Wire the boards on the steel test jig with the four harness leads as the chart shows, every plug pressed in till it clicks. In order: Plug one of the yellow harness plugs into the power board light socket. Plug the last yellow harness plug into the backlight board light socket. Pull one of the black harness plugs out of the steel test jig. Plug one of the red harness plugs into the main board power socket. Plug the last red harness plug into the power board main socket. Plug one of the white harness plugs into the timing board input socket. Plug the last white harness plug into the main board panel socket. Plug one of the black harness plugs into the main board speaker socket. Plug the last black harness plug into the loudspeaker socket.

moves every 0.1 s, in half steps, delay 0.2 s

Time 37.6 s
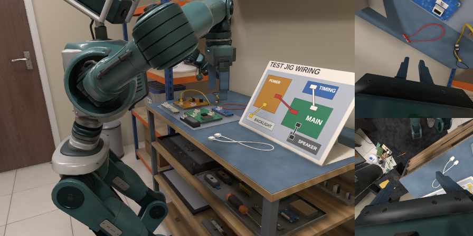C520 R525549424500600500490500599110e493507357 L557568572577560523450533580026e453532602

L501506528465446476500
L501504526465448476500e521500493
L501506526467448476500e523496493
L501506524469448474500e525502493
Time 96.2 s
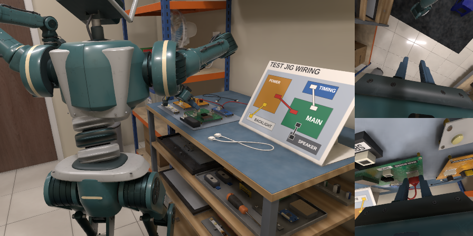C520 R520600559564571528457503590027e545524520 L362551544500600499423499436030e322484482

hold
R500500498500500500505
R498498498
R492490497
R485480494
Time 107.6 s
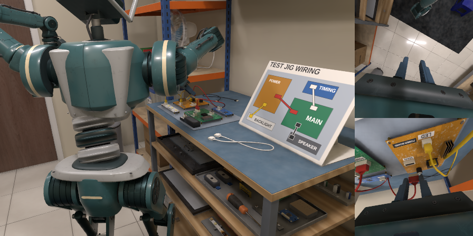C520 R517590589563572530457501590027e533518528 L362551544500600499423499436030e322484482

R500510498
R502522496500500498500
R501530494
R501534494
R500528496
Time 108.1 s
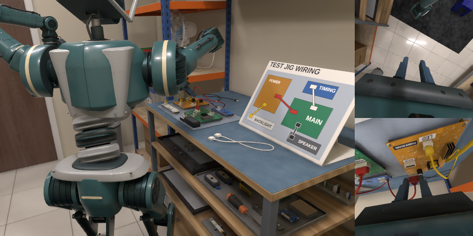C520 R517592589563571530457501590027e533519529 L362551544500600499423500436030e322484482

R500518500
R500512500
R502508500
R502508500506500503500e504500498
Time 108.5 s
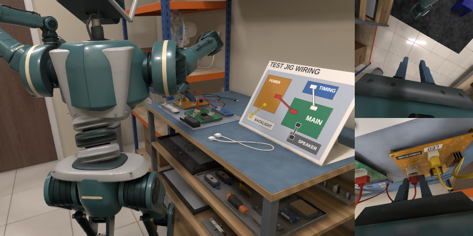C520 R517598588564571530457501590027e533522530 L362551544500600499423500436030e322484482

R502510498511500507500e509496493
R502510498
R500512500496500500500
R500514500483500494500
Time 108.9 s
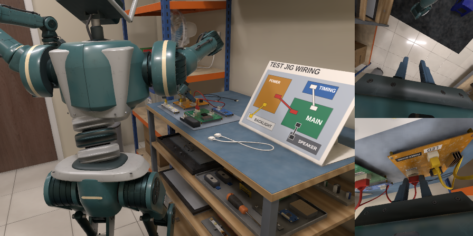C520 R517598588563570534457496590027e533522529 L361551543500600499423500436030e322484482

R500514502477500491500
hold
R500516500497498504500
R502514500505498507500
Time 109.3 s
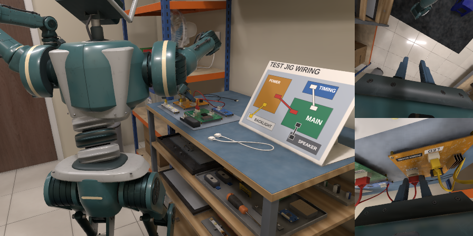C520 R517598588566569528457505590027e530522531 L361551543500600500423500436030e322484482

R502512500507500507500
R502512500505500505500
hold
hold
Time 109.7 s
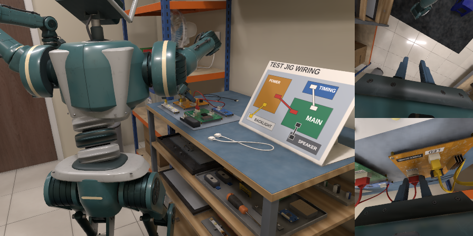C520 R517599588565570529457502590027e531522531 L361551543500600500423500436030e322484482

R502514498509500507500e519514492
R502516498518500512500e534524484
Re527520487
R500516500497500504500
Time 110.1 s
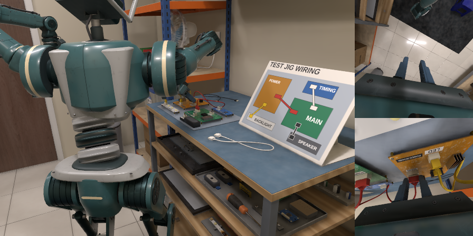C520 R517599588564570532457498590027e533523530 L361551543500600500423500436030e322484482

R500516502486500498500
R500518502479498494500
R500514504477498493500
R498512504477500493500
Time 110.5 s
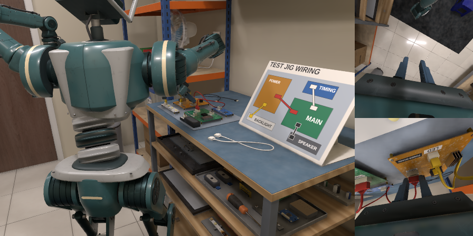C520 R517599588563570533457496590027e535525529 L361551543500600500423500436030e322484482

R500512502
R500514502498498500500
R502514500507498507500
R502514500514498512500
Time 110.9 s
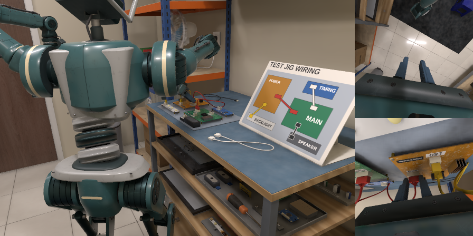C520 R517600588568570524458510590027e530525532 L361551543500600500423500436030e322484482

R502516498520498514500
R502514498520500514500
hold
R502512498498500504500
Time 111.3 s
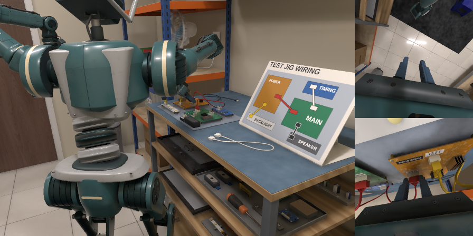C520 R517600588564570533456498590027e534525530 L361551543500600500423500436030e322484482

R502514500490500497500
R502514500481500494500
R500512502477500493500
R500512502475500491500
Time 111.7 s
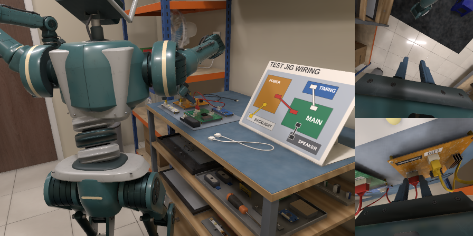C520 R517600588563570534457495590027e534525529 L361551543500600500423500436030e322484482

hold
R502514500496498502500
R502514500507498507500
R502514498515500510500
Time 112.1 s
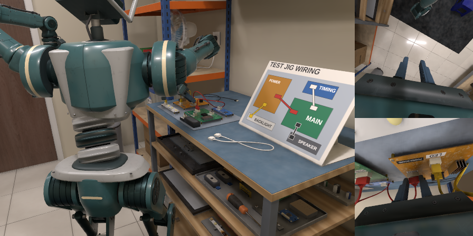C520 R517600588568570524458510590027e530526532 L361551543500600500423500436030e322484482

R502512498520500514500
R502512498520500514500
R502512498
R502512500500500504500
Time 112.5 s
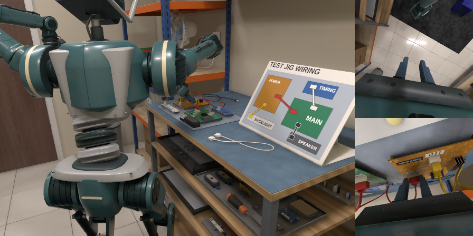C520 R517600588564570532457498590027e534525530 L361551543500600500423500436030e322484482

R502512500490500499500
R500514502481500494500
R500512502477500491500
R500512502477498493500
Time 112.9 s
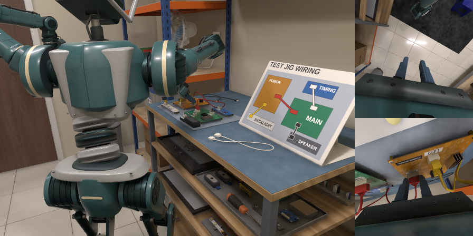C520 R517600588563570534457495590027e535525529 L361551543500600500423500436030e322484482

R500512502490498499500
R502512500505498505500
R502512498509498507500
R502512500507500507500
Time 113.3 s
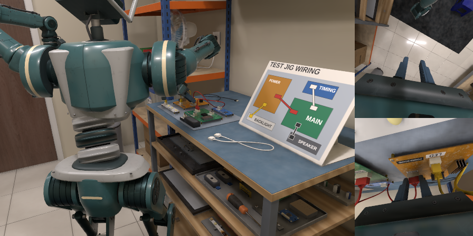C520 R517600588567570525457508590027e530526532 L361551543500600500423500436030e322484482

R502512500
hold
hold
R502508500
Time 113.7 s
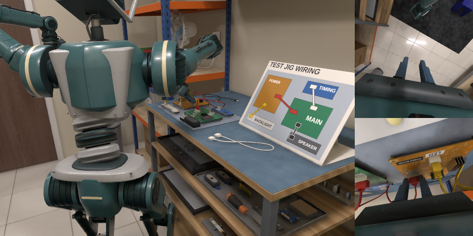C520 R517600588565570530457501590027e533525530 L361551543500600500423500436030e322484482

R502504500
R500498500
R500496500
R500494500
hold
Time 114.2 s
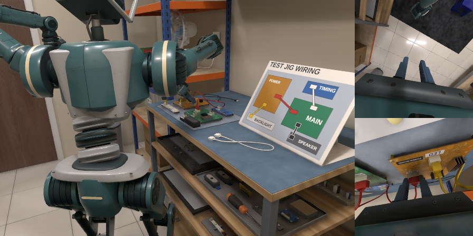C520 R517600588564571529457502590027e533525530 L362551544500600499423499436030e322484482

hold
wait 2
R500494500502500498510
R500494500502500498508
hold
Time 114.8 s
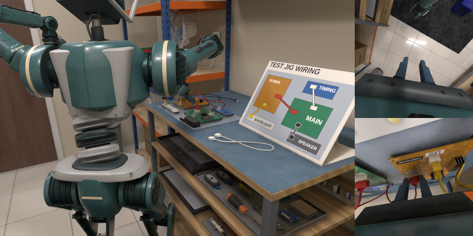C520 R517600588563572529457502590027e533525530 L362551544500600499423499436030e322484482

hold
R498502498500500500505
R498498496
R493490495
